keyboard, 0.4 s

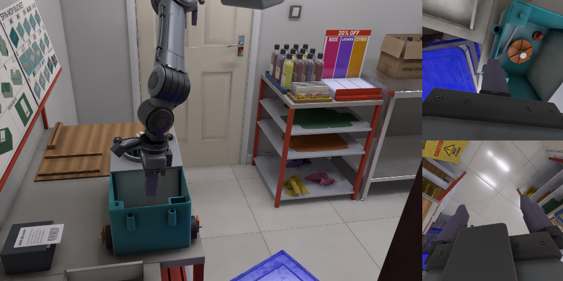R -104 407 2065, 0 100 0, 48 0 88, 94. L -134 570 766, -9 99 -4, -30 1 96, 0. Base. Camera 795, 2 48 88, 100 -4 0

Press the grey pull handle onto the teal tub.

L> f7 w11 k3 q15 j5 z26
